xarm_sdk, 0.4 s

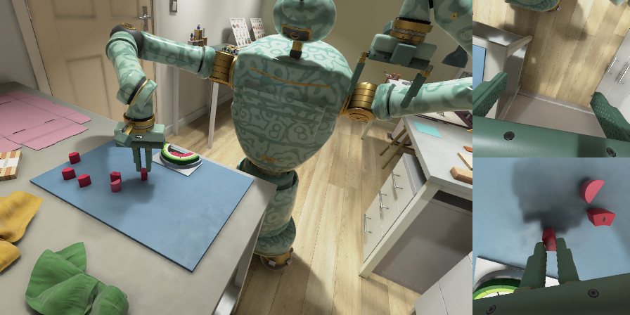R 549 -281 805, 0 0 -100, 47 -88 0, 14. L 344 226 1077, 0 0 -100, 0 100 0, 110. Base. Camera 977 78 1218, -81 -21 -55, -34 93 15
right.set_servo_cartesian([549.3, -281.5, 804.8, -180.0, 0.2, 28.1])
right.set_gripper_position(110)
left.set_servo_cartesian([344.2, 226.4, 1076.7, -180.0, -0.1, -179.9])
left.set_gripper_position(850)
base.move(0.0, 0.0, 0.0)

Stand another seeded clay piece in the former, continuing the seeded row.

right.set_servo_cartesian([537.4, -279.8, 827.4, -181.4, -0.2, 29.1])
right.set_gripper_position(88)
left.set_servo_cartesian([344.1, 226.6, 1076.7, -180.0, -0.1, -179.9])
base.move(0.0, 0.1, 0.0)
